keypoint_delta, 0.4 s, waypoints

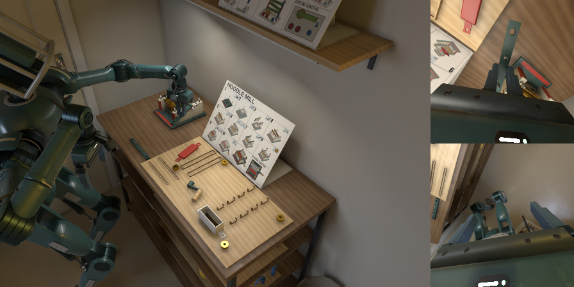R -368 740 726, -1 100 0, -13 0 -99, 110. L -161 923 1287, -1 100 0, -89 0 45, 18. Base. Camera 1854, 0 65 76, 100 0 0

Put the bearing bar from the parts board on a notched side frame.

R500500500 L510486577520501499482501504 B500500500
